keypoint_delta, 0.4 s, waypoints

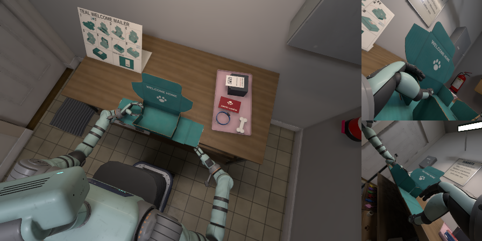R 109 953 130, -38 75 54, -43 -66 62, 50, tips 13 8 105, 18 70 105, 3 71 106. L -228 924 370, 94 3 -35, -35 19 -92, 31, tips 17 -20 104, 18 -64 105, 7 -64 105. Base. Camera 1797, 1 95 32, 100 -1 0

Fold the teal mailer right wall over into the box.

R523583492487487521493475512t500499500i500499500m500500500 L499507502498501494502500506t496505500i500500500m496499500 B500500500
